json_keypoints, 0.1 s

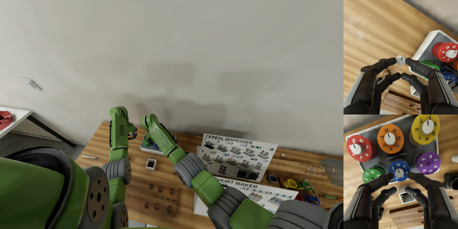R 449 186 128, 0 0 -100, -29 -96 0, 27, tips 18 -22 147, 18 21 147, -18 17 145, -18 -17 145. L 464 367 145, 0 0 -100, 43 -90 0, 17, tips 18 16 146, 18 -17 146, -18 -6 143, -18 8 143. Base. Camera 109 15 878, 63 10 -77, 16 -99 0
{"right": {"points": [448.9, 186.1, 247.5, 456.2, 208.5, 127.5, 442.5, 163.6, 127.5], "thumb": [18.2, -21.6, 146.8], "index": [18.4, 21.3, 146.6], "middle": [-18.4, 17.0, 145.2], "ring": [-18.4, -17.2, 145.4]}, "left": {"points": [463.9, 366.8, 264.6, 472.0, 350.0, 144.6, 456.0, 383.8, 144.6], "thumb": [18.4, 16.5, 146.4], "index": [18.4, -16.8, 146.5], "middle": [-18.4, -6.4, 143.5], "ring": [-18.4, 8.3, 143.3]}, "base": [0.0, 0.0, 0.000]}

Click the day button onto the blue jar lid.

{"right": {"points": [446.0, 175.4, 247.7, 453.0, 197.7, 127.7, 439.4, 152.9, 127.7], "thumb": [18.2, -21.5, 146.9], "index": [18.4, 20.5, 146.6], "middle": [-18.4, 21.0, 146.2], "ring": [-18.4, -20.3, 146.6]}, "left": {"points": [463.9, 366.6, 264.7, 468.8, 356.4, 144.7, 459.1, 376.9, 144.7], "thumb": [18.4, 10.8, 144.4], "index": [18.4, -7.4, 143.5], "middle": [-18.4, -6.3, 143.3], "ring": [-18.4, 8.2, 143.1]}, "base": [0.0, 0.1, 0.000]}
